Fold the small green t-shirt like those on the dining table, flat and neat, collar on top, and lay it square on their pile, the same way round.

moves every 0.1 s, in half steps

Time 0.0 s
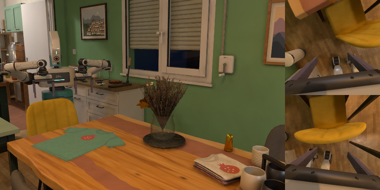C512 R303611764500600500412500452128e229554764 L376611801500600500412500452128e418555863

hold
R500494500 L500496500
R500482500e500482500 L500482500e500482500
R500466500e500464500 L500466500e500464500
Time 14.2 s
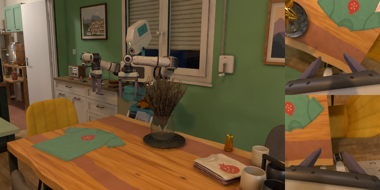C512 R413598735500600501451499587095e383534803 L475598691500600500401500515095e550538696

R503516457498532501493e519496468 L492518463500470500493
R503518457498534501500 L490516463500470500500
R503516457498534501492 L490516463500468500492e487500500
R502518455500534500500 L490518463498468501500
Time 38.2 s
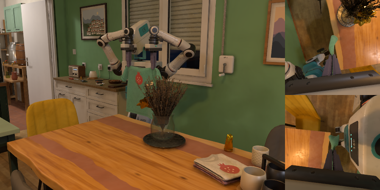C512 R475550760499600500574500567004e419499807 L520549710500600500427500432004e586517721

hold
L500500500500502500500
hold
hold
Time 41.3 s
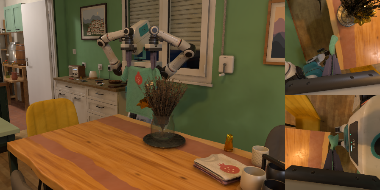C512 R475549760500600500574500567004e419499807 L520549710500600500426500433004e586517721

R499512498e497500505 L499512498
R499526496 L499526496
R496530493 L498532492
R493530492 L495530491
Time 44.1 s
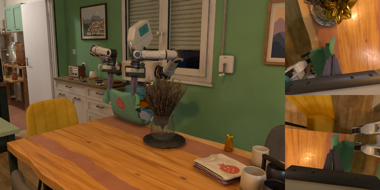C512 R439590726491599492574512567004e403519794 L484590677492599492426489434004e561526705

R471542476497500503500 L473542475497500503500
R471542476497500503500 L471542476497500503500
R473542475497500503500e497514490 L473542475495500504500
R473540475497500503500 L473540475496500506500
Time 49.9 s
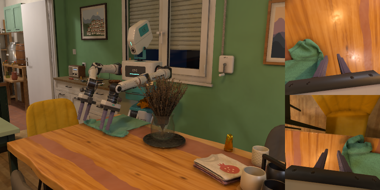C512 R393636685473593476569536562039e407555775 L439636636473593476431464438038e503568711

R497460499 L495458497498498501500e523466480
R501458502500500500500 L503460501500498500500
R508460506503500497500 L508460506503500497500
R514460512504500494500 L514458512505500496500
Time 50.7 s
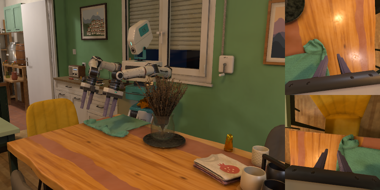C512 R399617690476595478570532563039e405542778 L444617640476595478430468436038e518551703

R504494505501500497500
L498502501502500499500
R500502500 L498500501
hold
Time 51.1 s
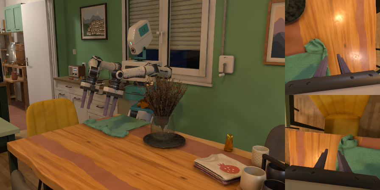C512 R399616691477595479571531564039e405542779 L445616641477595479430469436038e518550703

hold
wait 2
L499500498
hold
hold
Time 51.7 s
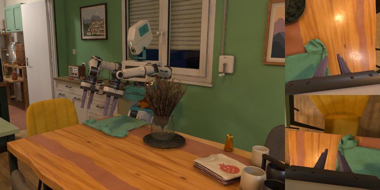C512 R399616691477595479571531564039e405542779 L445616641477595479430469436038e518550703

hold
R512500511499500496500 L504502505497506497503
R524500522500500494497 L506502511496512495504
R530500528499498492500 L509498514496516493500
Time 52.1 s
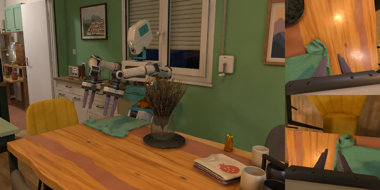C512 R403616694480596479571529564039e403540781 L445616642478595479425470441042e519549703

R533500531499498490500 L509498516496518493500
R536500532498498488500 L510500518496518493500
R540502533500498487497 L511500520495520491504
R544504532499498485500 L509500520494522489500
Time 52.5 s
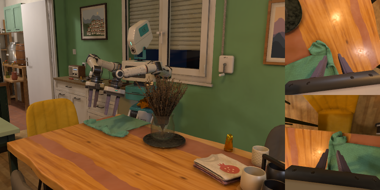C512 R411617701489597477573523564033e398538787 L448616646481596478415473455046e523547702

R547504533499498485497 L509500520494522489500
R549504532499498485500 L508502525494524489500
R550504532499498484497 L508500525494526489505
R553506533499498484500 L508500525494526487500
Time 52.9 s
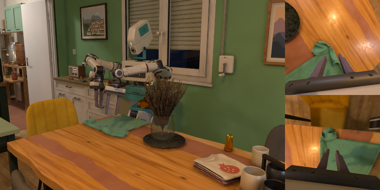C512 R422617709501597476574516565027e393537792 L449616652485596477406478473051e526544701

R555506533499498484497e487496519 L506500525494526487500
R556506530501498483500 L504500526494528487500
R556506528500498481500 L502500527494528487505
R556508528498498482500 L501500527492528488500
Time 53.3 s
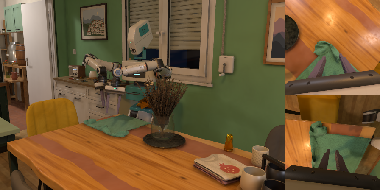C512 R434619716514596475575506566024e390538796 L450616658489596474401487495056e527541702

R554508529499498484496 L499500530492530488500
R555508526498498486500 L499500528494530487500e496484508
R554510522496498489500 L498500526494528487506
R552514519495498491500 L494502525492528490500
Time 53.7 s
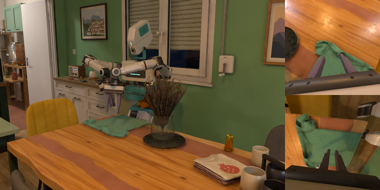C512 R446621721523593473574501567020e388540798 L450616664492595471402497518062e526538703

R551518515496500493500 L491504524492528494505
R552522510496500495500 L487510525492528501500
R552526506494500496500 L487518525490528503505
R553528502494500494500 L487526525491528505500
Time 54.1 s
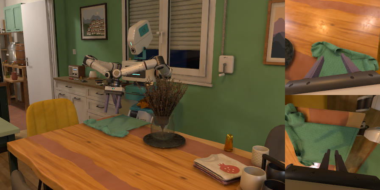C512 R458626723527591469574501567020e389540795 L447619669485593466408499540072e528537703

R550530498496500495500e518504473 L483532526492528507505
R547532497496500495500 L485538526493526504500
R547530495494500496500 L485542526493524504504
R544530494494500496500 L485542526493524504500
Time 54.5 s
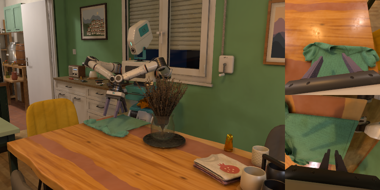C512 R469633723530589466574500567020e394542789 L443628675474590465418499557081e531539701

R544530492495500497500 L485540524493522504504
R539530491497500497500 L487538523495520504500
R535528491497500497500 L488536521495518504500
R529524491497500497500 L489532518495516504500
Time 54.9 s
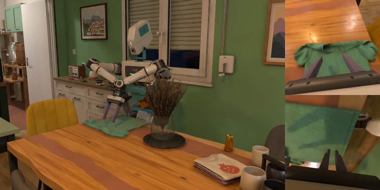C512 R478640721532588464574500567020e399547782 L440636680467588465428500569085e530543700

R525520494497500497500 L490528516495514504500e496508499
R516510497 L494514508497508503500
R506502498 L497504503500504500503
L500500500
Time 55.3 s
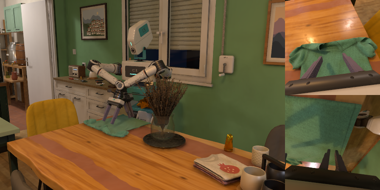C512 R480642720533587463574500567020e401549780 L439639681463586466432500573085e530544700

hold
hold
hold
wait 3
R500506500 L499508498
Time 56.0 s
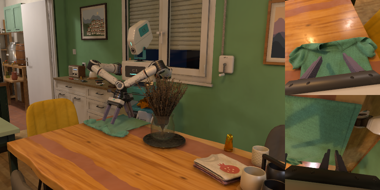C512 R480642720533587463574500567020e401549780 L439639681464587466432500573088e530544700

R500514500 L497516499
R500518500 L497522497
R500520500e504508494 L496524495
R500518500e504506494 L497522497
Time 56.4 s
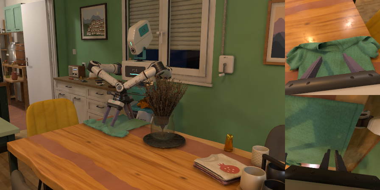C512 R480645720533587463574500567020e401552779 L439644681464587466432500573088e528547700

R500514500 L497518497
R501508502497498499500 L491510490499500503500
R501506504 L485502486
L482500483499500503500
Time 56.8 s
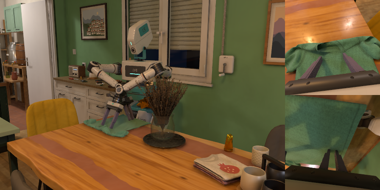C512 R480646720534586462574501568020e401553779 L437646679463586465432500573088e526549700

R504506505503500501500 L482500483
L482500483498500501500
R504506505 L482498483496500501500
R504506505 L482500483497500503500
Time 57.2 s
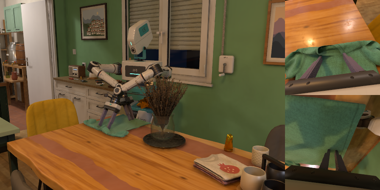C512 R481646720534586462574501567020e401553779 L433646675462585464432500573088e524551701

R504506507 L482500483
R504506507 L484500482499500503500
R504506505 L482500483
R506506504 L482500483499500503500
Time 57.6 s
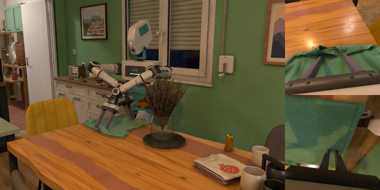C512 R481646721534586462574501567020e401553779 L429646671461584463432500573088e521553701

R506506506 L482500485497500503500
L482498483
R504506505 L482498483
R504506507 L482500483499500503500
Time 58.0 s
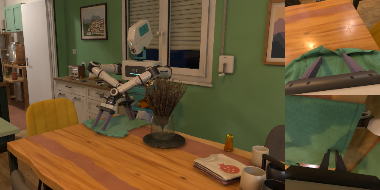C512 R482646721534586462574501567020e401553779 L425646667460583462432500573088e518556702

L482502483497500503500
R504506505 L484500482
R504506505 L482500483499500503500
R504506507 L482500483499500503500
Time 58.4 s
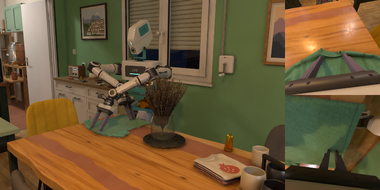C512 R483646722534586462574501567020e401553779 L421646664458582461432500573088e516558703

R504506507 L482500483497500503500
L482500483
R504506505 L482500483
R504506507 L484500482498498501500
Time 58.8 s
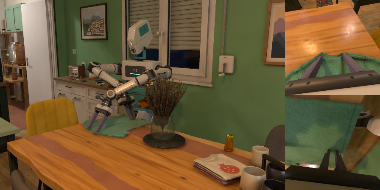C512 R483646722534586462574501567020e402553779 L417646660457581460432500573088e512561705

R504506507 L484500482497498503500
R504506507 L482502483
R504506507 L479502482499500503500
R504506505 L480498483
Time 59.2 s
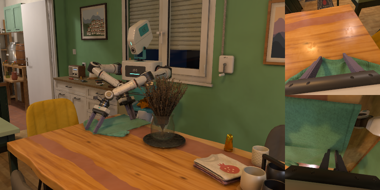C512 R484646723534586462574501567020e402553778 L413646656456580459431500573088e509565707

R504506505 L484500484496500501500
L490500489
hold
hold
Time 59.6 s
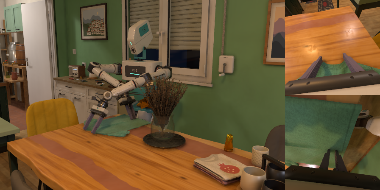C512 R484646723534586462574501567020e402553778 L411646654456579457431500573088e506567709

hold
R500486506 L500490500
R497464509e497468509 L501480502502500499500
R494454508502500499500e494456515 L503474503504500499500
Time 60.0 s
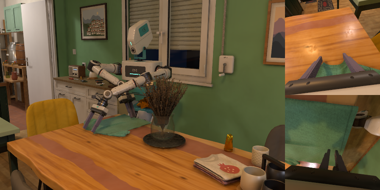C512 R484643724534587463574500567020e401550779 L411644654456579458431500573088e507566708

R494456508503498501500e494462515 L503474503
R490462509504490505500 L503476503501502497500
R483466514504482507503 L503476503503502497496
R477468514504480507500 L504476505505500496500
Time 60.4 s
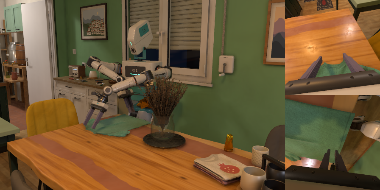C512 R481633727534589468567501574020e400543783 L411637655457581460432500573088e508562707

R471468514505478509500 L506478506505500496493
R461468515503476510500 L509478508505500496500
R455470517503474510500 L511476509504500494496
R448472515506472511500 L512476511504500494500
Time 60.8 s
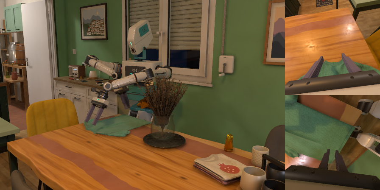C512 R472626731532592477552503585023e394540789 L413632657460584463432499573077e509559707

R442472510506472511503 L514476510504500494496
R436474510506472511500 L518476511504500494500
R430476510506472511500 L520476515506500494496
R429478509506472511500 L522474516506500494500
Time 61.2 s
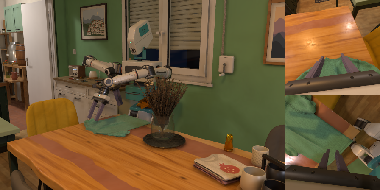C512 R459621732529595486535503594026e389541796 L417627659463586466432500573069e512554706

R426482505506470511500 L525476517504500494496
R427484503504470513500e494494513 L525476519504500494500
R431488502504470513504e498492507 L528478520506500494496
R434492497506472513500 L530478522506500494500
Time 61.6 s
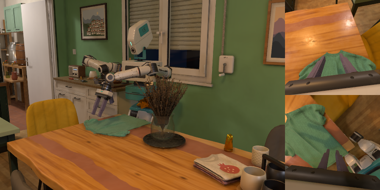C512 R441617733522597497510501600026e387541799 L424621664467590470432500573061e516549704

R437496493506472511506 L533480523506500494496
R444498491501470510500 L533482525506500494500e522472497
R448500490499470511508 L535482524506500494496
R450500489499472511500 L538486525506500494500
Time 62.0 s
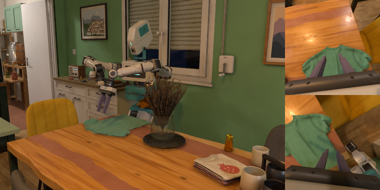C512 R428616731515599502487500599034e387542798 L431617669471592474432499573053e522543703

R453502486499472509500 L538488525506500494497
R455502485496472508500 L536488526504500494500
R456500487496474508503 L537490528504500494497
R458500487496476508500 L538490525504500494500
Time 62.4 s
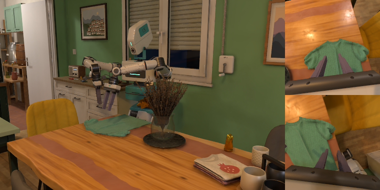C512 R420616728510600502469501595037e387543797 L438615675474594476432500573047e529539702

R460502486498476507500 L538492525506500494497
R461502485498476507500 L536494526504500494500
R466502486498478507500 L535496524504500494497
R468500487498480507500 L535498522505500496500
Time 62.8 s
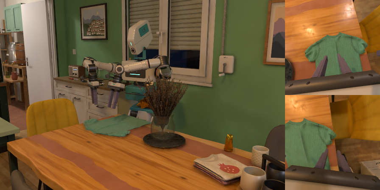C512 R410616724504600502451500587037e388544796 L447613681478596480432500573041e535536701

R470500487498482507503 L532498521505500496500
R475502487497484505500 L528500520
R478502490499488504500 L523500518503500497500
R485500494499494503500e503494497 L516500510
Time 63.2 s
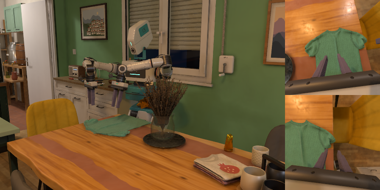C512 R405617722500600501442499581040e388545795 L453613685480596482432499573041e540535701

hold
L500500500
R500500500500500500500
hold
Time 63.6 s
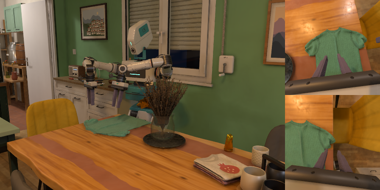C512 R405617722500600501441499581040e389544795 L453613685480597483432499573041e541535701

hold
R500502500497502499500 L489512497
R501504502493504498503 L479526494e473504502
R499506503491504499500 L473534494e467510502
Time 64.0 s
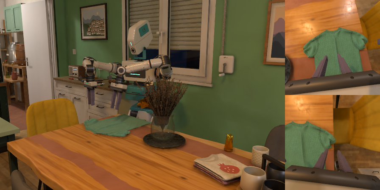C512 R405617722501600497443503582040e387544796 L450617685481597483432499573041e538536701

R497506503491506497500 L471538495500500500504
R497506503491506497500 L472546492
R495508504491508497500 L472550490497500499506
R496508506489508497500 L472552492
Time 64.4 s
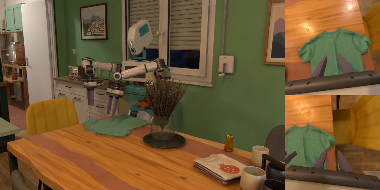C512 R404619723503599490447510584043e384545802 L444627683482597482432500573047e530541701

R497508505488508496504 L475554494
R497508505488508496500 L481554494
R497508503486508496500 L483552493
R496508506486508496500 L487550494
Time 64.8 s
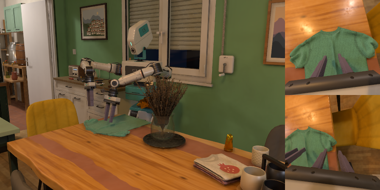C512 R403621724505598479453521586047e380547809 L440639681482597482432500573047e524549701

R496508506486508496503 L490548495500500500503
R496508506485510494500 L494542496
R496508506485510494500 L497534497
R496508506486510496500 L497518499
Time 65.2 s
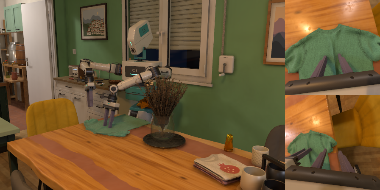C512 R402622725506595469459530586050e376549817 L439647681482597482432500573047e521555701

R496508506486510496504 L500504500500500500509
R494510506484510495500 L500504500500500500500
R494510506484510495500 L500504500500500500508
R494508506484510495500
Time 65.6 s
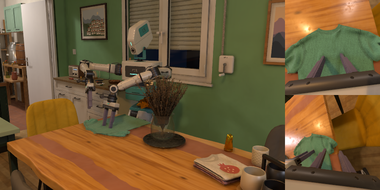C512 R401624726507590458468542585054e374552826 L438647680481597482432500573064e520555701

R494508506484510495504 L502504499500500500507
R494508506485510494500
R493508504486510496500 L501504502500500500508
R493508504484510497500
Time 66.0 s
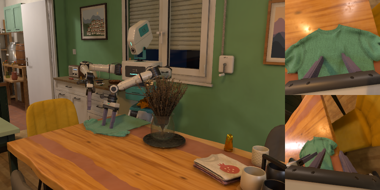C512 R400626728506583445477554581058e372556834 L438647680481597482432500573077e521555701

R496508506484510495504
R494508506485508494500
R494508506486508496500 L501500502
R494508506486510496500 L501486502
